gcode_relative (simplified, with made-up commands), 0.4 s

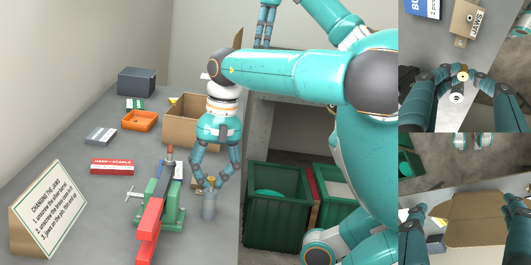R 364 -76 279, 0 0 -100, 0 100 0, 126, tips 0 -75 146, 12 74 147, -12 74 147. L 391 371 54, 0 1 -100, -93 -38 0, 7, tips 0 13 145, 12 -12 146, -12 -11 146. Base. Camera 261 1222 480, 18 -92 -35, -97 -23 10

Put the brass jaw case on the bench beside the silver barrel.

T2 G91 G1 X-0.1 Y0.6 Z-25.2 A0.1 B0.2 C-7.4 S0.0
